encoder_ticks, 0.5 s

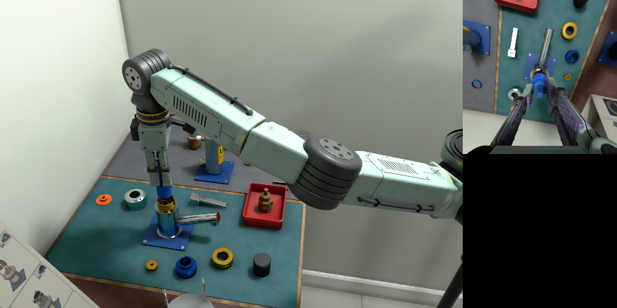R joints -48 112 89 59 -109 -102 -39, 826 173 1011, 0 0 -100, -42 91 0, 23. Torso joints 617. Camera 414 727 1583, 32 -73 -61, -92 -40 0
1507,3325,3065,2718,810,892,1609,23,617

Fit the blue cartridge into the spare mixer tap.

1501,3315,3064,2735,815,903,1598,0,618
